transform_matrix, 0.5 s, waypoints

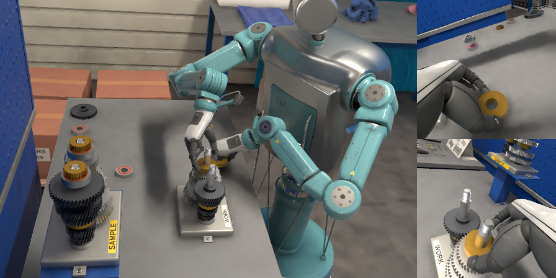R 544 57 154, -7 42 -91, 99 17 0, 33, tips 16 13 125, 16 77 125, 6 45 63. L 392 -50 37, -14 -40 -91, -94 34 0, 27, tips 13 -17 124, 17 -74 125, 6 -44 68. Base. Camera 1165 768 879, -54 -62 -57, -79 61 10
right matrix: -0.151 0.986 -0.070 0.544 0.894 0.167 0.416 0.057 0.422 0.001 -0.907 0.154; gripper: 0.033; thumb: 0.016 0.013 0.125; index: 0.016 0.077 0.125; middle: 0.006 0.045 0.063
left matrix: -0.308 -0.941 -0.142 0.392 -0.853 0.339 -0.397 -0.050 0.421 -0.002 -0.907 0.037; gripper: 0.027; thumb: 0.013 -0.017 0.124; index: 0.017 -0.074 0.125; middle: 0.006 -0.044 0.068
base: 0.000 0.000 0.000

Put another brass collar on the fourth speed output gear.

right matrix: -0.066 0.997 -0.030 0.561 0.904 0.072 0.421 0.018 0.422 0.001 -0.907 0.165; gripper: 0.043; thumb: 0.016 0.007 0.125; index: 0.015 0.085 0.125; middle: 0.006 0.045 0.070
left matrix: -0.309 -0.940 -0.142 0.414 -0.852 0.341 -0.397 0.009 0.422 -0.001 -0.907 0.124; gripper: 0.014; thumb: 0.017 -0.029 0.122; index: 0.016 -0.061 0.122; middle: 0.006 -0.045 0.063
